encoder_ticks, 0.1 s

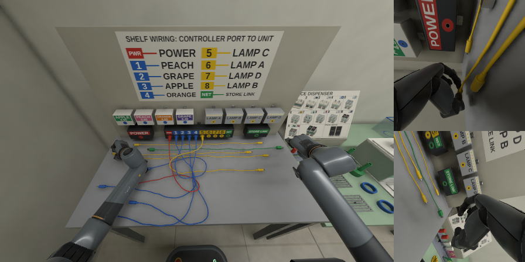R joints -21 42 8 129 9 -57 0, 480 -465 142, 26 -53 -81, 96 22 17, 16, tips 17 24 107, 26 68 109, 6 44 75, -13 41 67. L joints 6 23 -17 84 -46 -67 36, 575 432 21, -1 77 -64, -95 -21 -25, 1, tips 16 -33 107, 25 -56 110, 6 -45 63, -14 -42 57. Torso joints 699. Base. Camera 132 -2 617, 71 -2 -70, -3 -100 0
1806,2521,2133,3520,2150,1396,2043,16,17,24,107,26,68,109,6,44,75,-13,41,67,2121,2311,1856,3005,1530,1285,2459,1,16,-33,107,25,-56,110,6,-45,63,-14,-42,57,699,0,0,2048

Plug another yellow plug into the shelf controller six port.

1806,2521,2134,3520,2149,1396,2043,16,17,23,108,26,68,109,6,44,75,-13,41,67,2121,2311,1859,3012,1533,1282,2452,0,18,-42,104,24,-46,103,6,-45,63,-13,-43,57,699,0,0,2048
